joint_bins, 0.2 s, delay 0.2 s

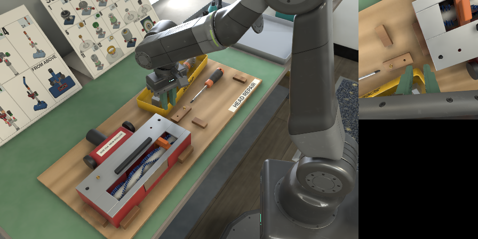R joints 16 29 91 1 59 27, 479 -184 974, 1 1 -100, 68 73 1, 19. Torso joints 444. Base. Camera 306 434 1600, 15 -66 -74, -98 -19 -3

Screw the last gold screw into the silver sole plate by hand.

138 135 131 128 119 76 43 128 128 128 128
